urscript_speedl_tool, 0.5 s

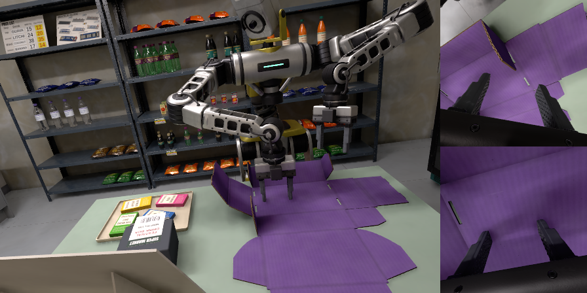R 108 443 686, 0 100 -1, 100 0 -8, 66. L 291 326 731, -11 98 -15, 69 -4 -72, 66. Base. Camera 457, -5 35 93, 99 15 0

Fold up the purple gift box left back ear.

speedl(in_tool([0.000, 0.000, 0.000, 0.00, 0.00, 0.00]), a=5) # right
rq_move(102) # right
speedl(in_tool([-0.069, 0.169, 0.096, 0.05, 0.21, -1.08]), a=5) # left
rq_move(101) # left
set_base([0.000, 0.000, 0.000])
